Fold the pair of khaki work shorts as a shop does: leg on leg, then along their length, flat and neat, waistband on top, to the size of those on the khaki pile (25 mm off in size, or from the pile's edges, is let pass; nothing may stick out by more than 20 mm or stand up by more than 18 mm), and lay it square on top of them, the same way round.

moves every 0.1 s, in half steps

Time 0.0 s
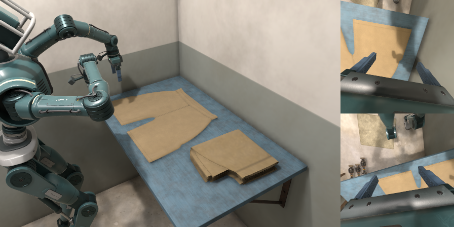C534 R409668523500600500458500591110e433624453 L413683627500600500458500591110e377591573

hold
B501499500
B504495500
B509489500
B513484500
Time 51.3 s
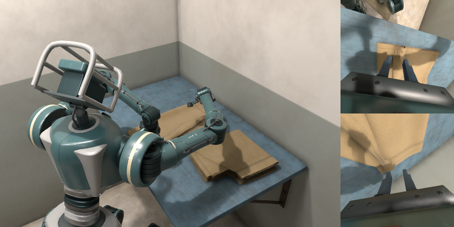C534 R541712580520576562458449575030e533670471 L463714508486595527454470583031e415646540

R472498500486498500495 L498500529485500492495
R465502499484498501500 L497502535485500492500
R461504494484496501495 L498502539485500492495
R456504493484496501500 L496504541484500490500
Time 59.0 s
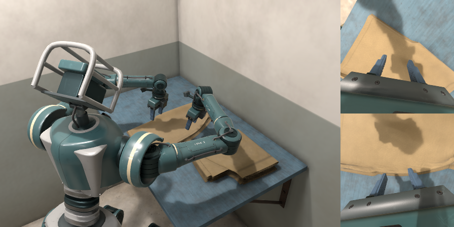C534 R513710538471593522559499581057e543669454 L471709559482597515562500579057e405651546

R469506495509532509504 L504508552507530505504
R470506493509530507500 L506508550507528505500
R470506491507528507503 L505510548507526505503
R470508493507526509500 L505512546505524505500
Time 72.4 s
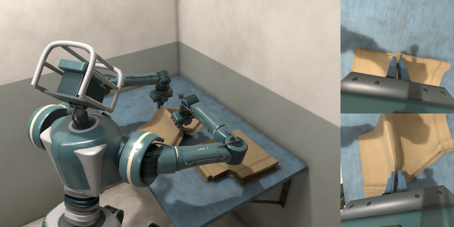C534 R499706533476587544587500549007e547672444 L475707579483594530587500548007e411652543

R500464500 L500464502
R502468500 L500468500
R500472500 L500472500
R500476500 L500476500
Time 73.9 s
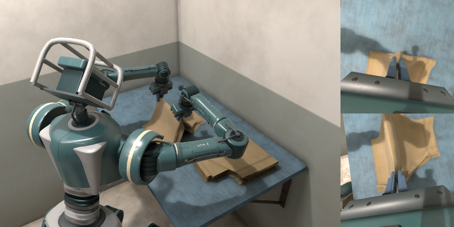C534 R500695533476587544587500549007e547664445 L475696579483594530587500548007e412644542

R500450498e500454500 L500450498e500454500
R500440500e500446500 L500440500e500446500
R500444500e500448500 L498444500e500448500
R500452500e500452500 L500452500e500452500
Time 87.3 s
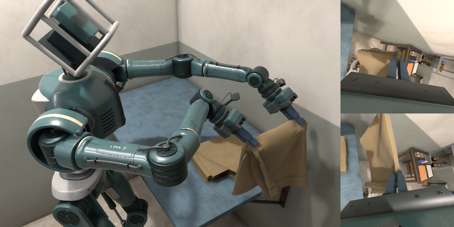C534 R559650425574558467533425442006e492617373 L605651450563563455533426442006e506621515

R521502505489506492500 L530502497489506492500
R515500506491504493500 L524500498491504491500
R509500503495504495500 L514500500
hold
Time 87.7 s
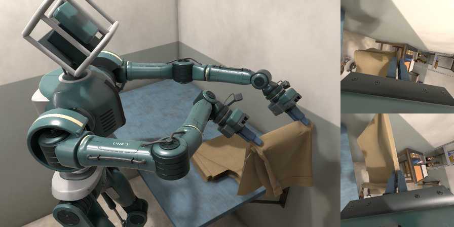C534 R562651426575553461527421445006e493617378 L609651449564558450528422445006e506624510

hold
hold
hold
hold
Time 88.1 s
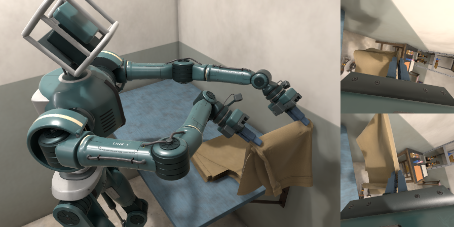C534 R562651426575553461527421445006e493617378 L609651449564558450528422445006e506624510

L500500500498500498500
hold
R498498500498500500500
hold
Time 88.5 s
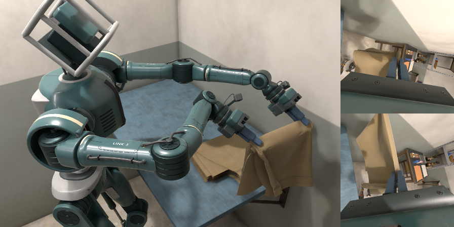C534 R562651426575553461528421445006e493617378 L609651449564558449528421445006e506624511

hold
R500500500
hold
hold
hold
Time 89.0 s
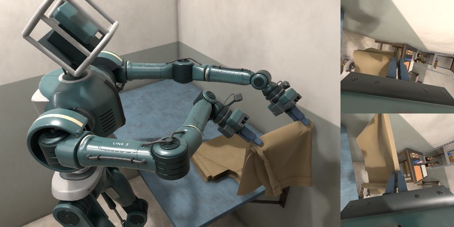C534 R562651426575553461528421445006e493617378 L609651449564558449528421445006e506624511

hold
hold
R494502491e496490490 L496500490
R489506481498500498500e493482481 L491504481498500498500
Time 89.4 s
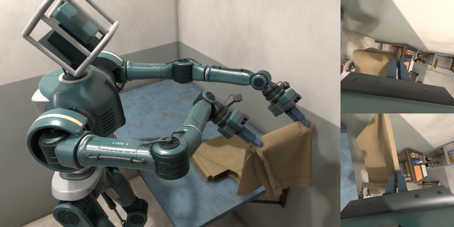C534 R562651425575553461528421445006e493616377 L609652448564558449528421445006e506624510

R483508470495500497500e490478473 L483508470495500497500
R480510465493500497500 L481512467493500497500
R478512461493502497500 L478514463493502495500
R477512459493502497500 L478512461491502495500
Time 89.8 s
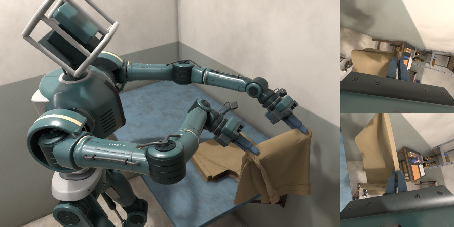C534 R558653418576550459526418448006e491614371 L604654441565554447525418448006e506627512

R477514459493500497500 L478512461493500497500
R478512463493500497500e487488472 L480510463493500497500e500498500
R481510469493502497500e489480481 L483510466493500497500e498502498
R486506476e492482487 L486506476495500497500e498504500
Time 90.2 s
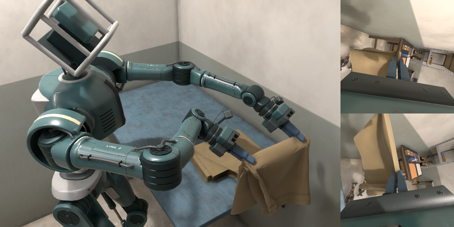C534 R553656410577546457524416452006e488612366 L600657434566550445524416452006e506627513

R492504485496500499500e494492491 L492504487
R497500494e497496494
Re500498500
hold
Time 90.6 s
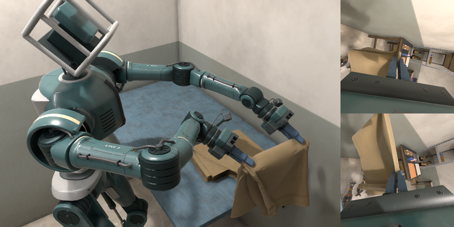C534 R553656409578546457524415453006e487611364 L600657432566550444524415452006e506628513

L500500500
hold
hold
R500506500e500506500 L500504500e500506502
R500516500e500516500 L500516500e500516502
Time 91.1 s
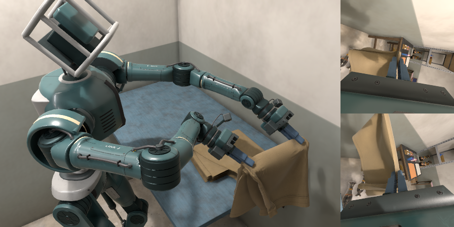C534 R553657409578546457524415453006e488612365 L599658432566550444524415452006e506628512

R500528500e500530500 L500528500e500530502
R498536500e500538498 L500538502e500540502
R498548500e500546500 L500546502e500546500
R500556500e502550500 L500556500498500500500e500552500
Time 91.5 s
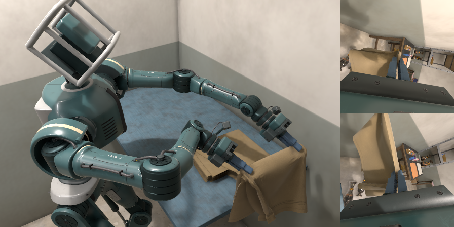C534 R553666409578546457524415453006e488619365 L600667433566550444524415452006e506636513

R500556500e500550502 L500554500e500552498
R500544500e500544500 L500544500e500546500
R498538500e500540498 L500536500e500540500
R498532500e500536498 L500534500e500536500
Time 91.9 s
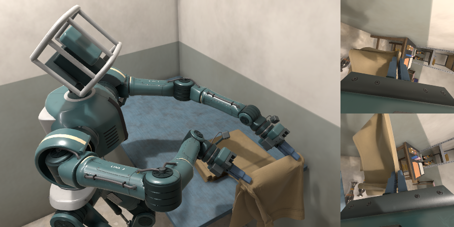C534 R553676409578546457524415453006e488629365 L600676432566550444524415453006e506646512

R500534500e500534500 L500534500e500536500
R500532500e500532500 L500532500e500534502
R500538500e500538500 L500536500e500538500
R498538500e500538500 L500538500e500538500
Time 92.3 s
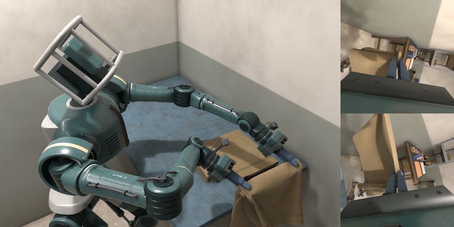C534 R553684409578546457524415453006e488636365 L600684432566550444524415453006e506653512

R500534500e500536498 L500534500e500536500
R500528500e498530498 L500528500e500532502
R500536498e498536498 L500536500e500538502
R498544500e500544500 L500544500e500546502
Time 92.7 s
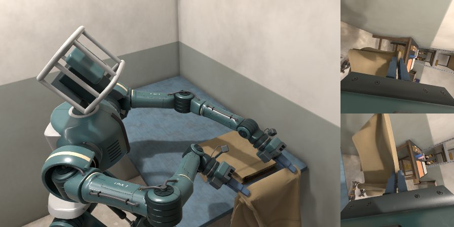C534 R553691409578546457524415453006e488644365 L599692432566550444524415453006e506661512

R500548500e500548500 L500548500e500548500
R498542500e500544500 L500542502e500544500
R500536500e500536500 L500536502e500538500
R500530500e500532500 L500530500e500534500
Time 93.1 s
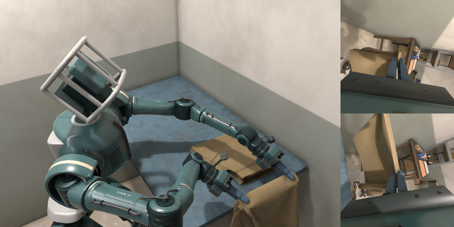C534 R553700409578546457524415453006e488653365 L600700433566550444524415453006e506670512

R500532500e500532500 L500530500e500532502
R498528500e498532498 L500528500e500534502
R498520500e498526498 L500520500e500528502
L500508500
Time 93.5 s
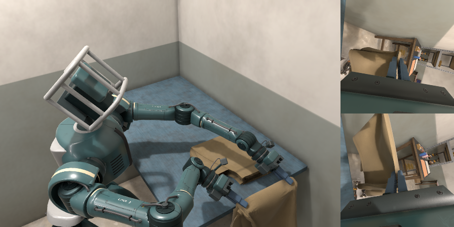C534 R553705409578546457524415453006e488660365 L600706432566550444524415453006e506676513

hold
hold
R500504500
hold
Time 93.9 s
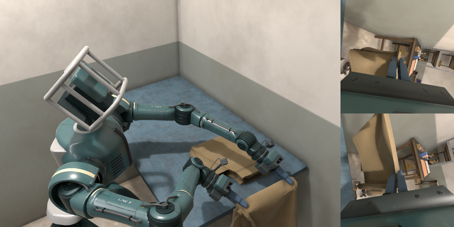C534 R553705409578546457524415453006e488660365 L600706432566550444524415453006e506676513

hold
hold
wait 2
B499502500
B496507500
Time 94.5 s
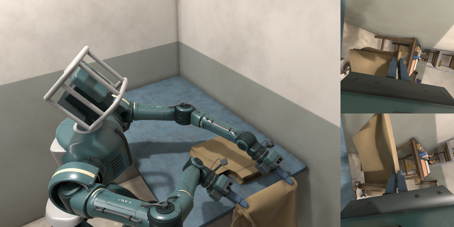C534 R553705409578546457524415453006e488660365 L599706433566550444524415452006e506677513

B492514500
B488520500
B485526500
B482531500
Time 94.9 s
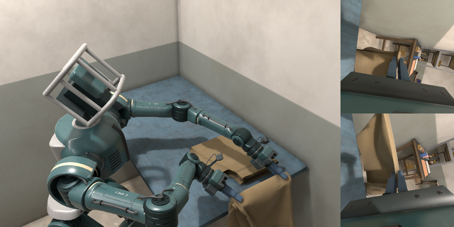C534 R549705417578546457524415453006e484660373 L596706440566550444524415452006e502677521

B480534500
B479535501
B479536501
B480534500
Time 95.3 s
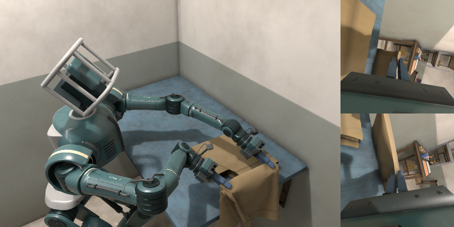C534 R542705433578546457524415453006e477660388 L589706456566550444524415453006e495677536

B482531500
B485526500
B488521500
B492515500
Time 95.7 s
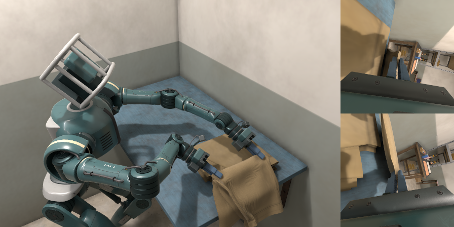C534 R536705445578546457524415453006e471660400 L583706468566550444524415453006e489677548

B496508500
hold
hold
hold
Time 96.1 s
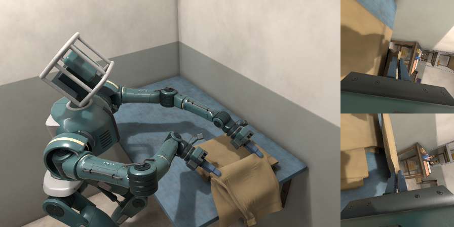C534 R535705447578546457524415453006e470660402 L582706470566550444524415453006e489677550

hold
hold
hold
hold
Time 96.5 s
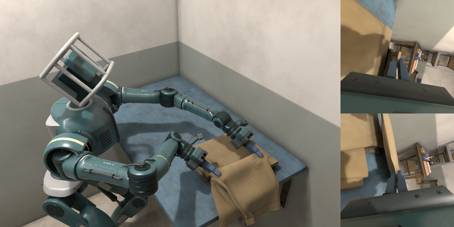C534 R535705447578546457524415453006e470660402 L582706470566550444524415453006e489677550

hold
hold
hold
hold
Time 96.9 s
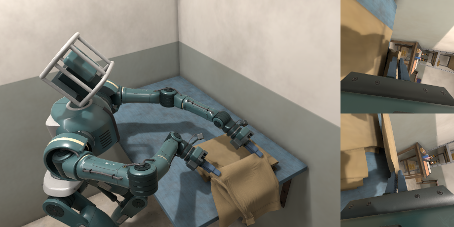C534 R535705447578546457524415453006e470660402 L582706470566550444524415453006e489677550

hold
hold
hold
hold
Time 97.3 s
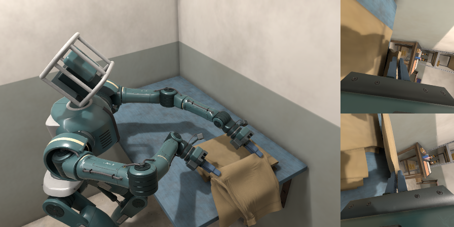C534 R535705447578546457524415453006e470660402 L582706470566550444524415453006e489677550

hold
hold
hold
hold
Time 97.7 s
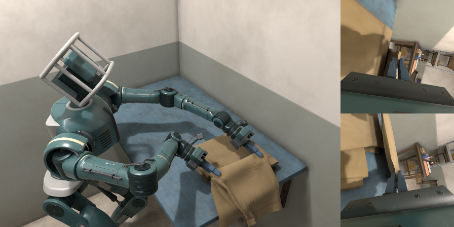C534 R535705447578546457524415453006e470660402 L582706470566550444524415453006e489677550

hold
hold
hold
hold
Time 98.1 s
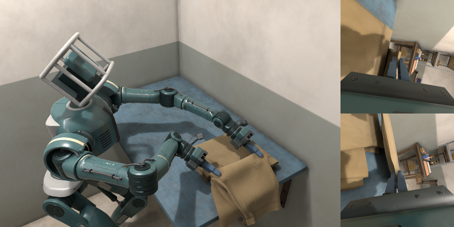C534 R535705447578546457524415453006e470660402 L582706470566550444524415453006e489677550

hold
hold
hold
hold
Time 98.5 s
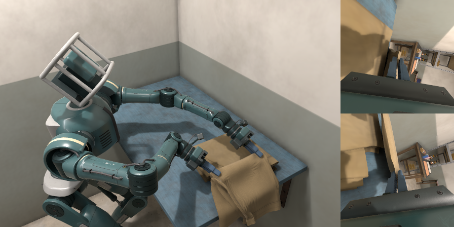C534 R535705447578546457524415453006e470660402 L582706470566550444524415453006e489677550

hold
hold
hold
B499502500
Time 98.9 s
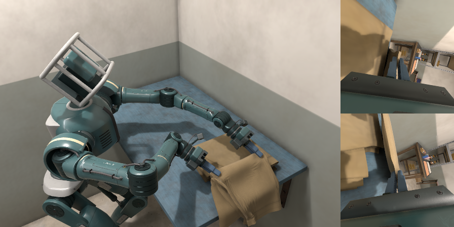C534 R535705447578546457524415453006e470660402 L582706470566550444524415453006e489677550

B498503500
B497504500
B497504500
B497506500
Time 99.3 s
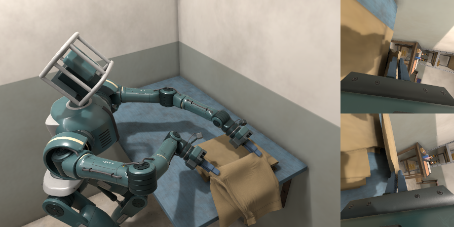C534 R535705448578546457524415453006e469660404 L581706472566550444524415453006e488677552

B497507500
B496507500
B495507500
B494508500
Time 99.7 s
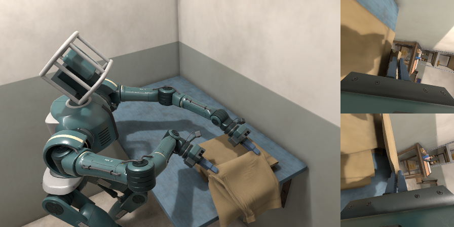C534 R533705451578546457524415453006e468660407 L580706474566550444524415453006e486677555

B494509500
B495509500
B495509500
L500500500 B494510500
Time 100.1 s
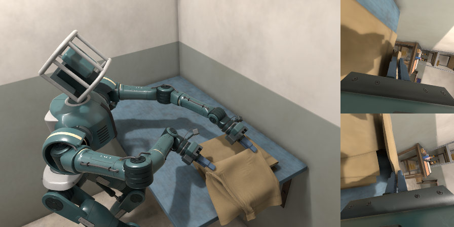C534 R531705455578546457524415453006e466660411 L578706478566550444524415453006e484677559

B494510500
B494509500
B495509500
B495509500
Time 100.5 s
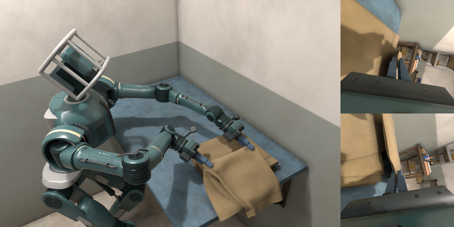C534 R529705459578546457524415453006e464660415 L576706482566550444524415453006e482677563

B495509500
B495508500
B495507500
B496506500
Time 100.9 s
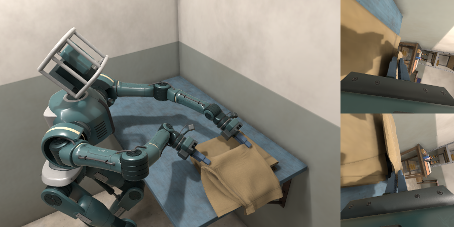C534 R527705463578546457524415453006e462660418 L574706486566550444524415453006e481677566

B496506500
B497505500
B498504500
B498503500
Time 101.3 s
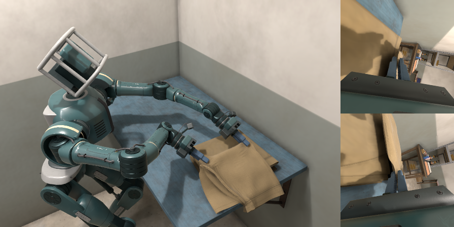C534 R526705465578546457524415453006e461660421 L573706488566550444524415453006e479677568

hold
B499502500
hold
hold
